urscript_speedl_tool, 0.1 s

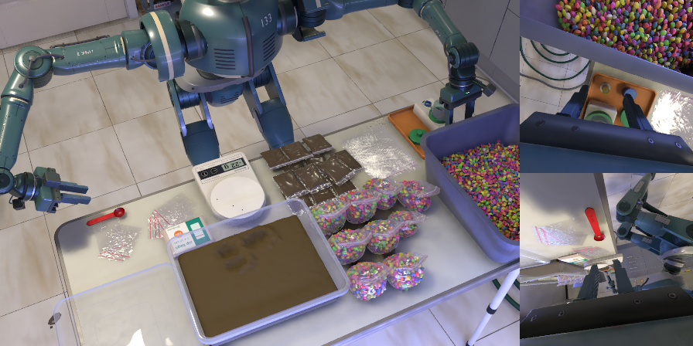R -468 1125 905, 75 59 29, -37 0 93, 27. L 547 1154 1180, 12 97 -21, -88 1 -48, 62. Base. Camera 1233, -1 76 65, 100 2 0

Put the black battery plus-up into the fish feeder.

speedl(in_tool([0.000, 0.000, 0.000, 0.00, 0.00, 0.00]), a=5) # right
rq_move(193) # right
speedl(in_tool([0.000, 0.000, 0.000, 0.00, 0.00, 0.00]), a=5) # left
rq_move(112) # left
set_base([0.000, 0.000, 0.00])
